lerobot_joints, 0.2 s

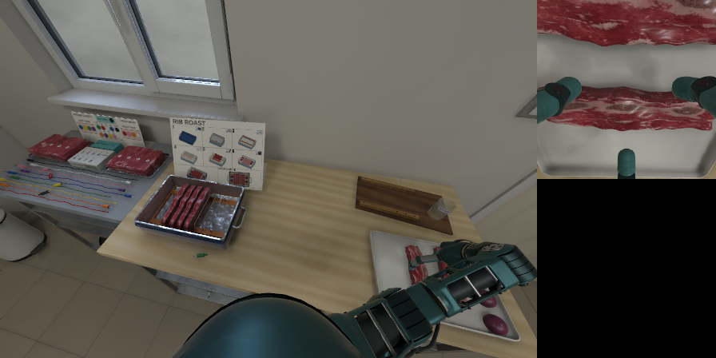R joints 70 46 63 22 -79 155, 316 -516 47, 2 13 -99, -75 65 7, 90, tips 0 -53 152, 46 27 152, -46 27 152. Torso joints 604. Base. Head 0 47. Camera 109 0 699, 68 0 -73, 0 -100 0
{"j1.pos": 70.4, "j2.pos": 46.3, "j3.pos": 62.8, "j4.pos": 21.9, "j5.pos": -79.4, "j6.pos": 154.7, "grip.pos": 61, "thumb_x.pos": 0.0, "thumb_y.pos": -53.0, "thumb_z.pos": 152.4, "index_x.pos": 46.1, "index_y.pos": 26.6, "index_z.pos": 152.2, "middle_x.pos": -46.1, "middle_y.pos": 26.6, "middle_z.pos": 152.5, "t1.pos": 603.9, "forward.pos": 0.0, "left.pos": 0.0, "turn_left.pos": 0.0, "pan.pos": 0.0, "tilt.pos": 47.1}

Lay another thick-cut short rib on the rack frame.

{"j1.pos": 70.3, "j2.pos": 45.3, "j3.pos": 61.3, "j4.pos": 21.5, "j5.pos": -76.7, "j6.pos": 153.6, "grip.pos": 61, "thumb_x.pos": 0.0, "thumb_y.pos": -53.8, "thumb_z.pos": 152.3, "index_x.pos": 46.5, "index_y.pos": 26.4, "index_z.pos": 152.2, "middle_x.pos": -46.6, "middle_y.pos": 26.4, "middle_z.pos": 152.5, "t1.pos": 603.9, "forward.pos": -0.1, "left.pos": 0.0, "turn_left.pos": 0.0, "pan.pos": -0.1, "tilt.pos": 47.1}
